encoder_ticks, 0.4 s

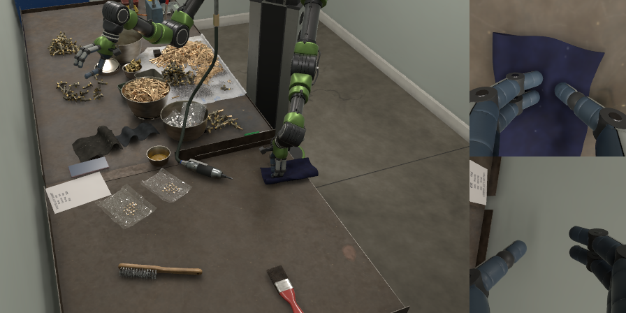R joints 14 47 82 0 -102 0, 827 -408 401, 89 -22 -39, 38 -9 92, 45, tips 0 -32 145, 12 31 146, -12 31 146. L joints 12 40 41 23 -112 28, 642 286 20, 10 -6 -99, -77 -64 -4, 14, tips 0 16 146, 12 -14 147, -12 -16 146. Torso joints 616. Camera 2031 684 1286, -71 -29 -64, -40 92 2
2208,2580,2986,2047,885,2046,45,0,-32,145,12,31,146,-12,31,146,2182,2506,2514,2307,774,2367,14,0,16,146,12,-14,147,-12,-16,146,616

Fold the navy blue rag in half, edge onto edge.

2208,2581,2984,2046,886,2047,46,0,-32,145,12,31,147,-12,31,147,2186,2526,2475,2303,791,2356,0,0,14,145,12,-6,147,-12,-9,147,616
